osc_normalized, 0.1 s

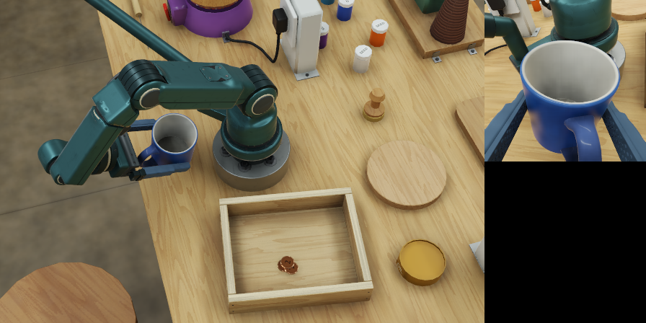R 97 -107 93, -76 43 -49, 59 76 -26, 78. Camera 692 371 1114, -50 -28 -82, -48 87 -1

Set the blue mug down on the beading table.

[-0.030, -0.046, -0.061, 0.090, -0.026, 0.060, -0.69]
